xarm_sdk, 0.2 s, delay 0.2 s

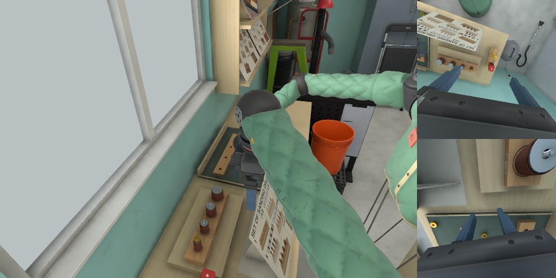R 719 -154 138, 0 0 -100, 99 11 0, 47. L 619 318 583, 0 0 -100, 0 100 0, 110. Base. Camera 581 770 1058, 25 -77 -59, -96 -26 -6
right.set_servo_cartesian([719.2, -154.3, 138.0, 179.9, -0.1, 96.4])
right.set_gripper_position(366)
left.set_servo_cartesian([618.9, 317.6, 583.4, 180.0, -0.1, -180.0])
left.set_gripper_position(850)
base.move(0.0, 0.0, 0.0)

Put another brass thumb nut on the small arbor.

right.set_servo_cartesian([704.0, -239.7, 96.0, 179.9, -0.2, 133.5])
left.set_servo_cartesian([618.8, 317.7, 583.4, 180.0, -0.2, -180.0])
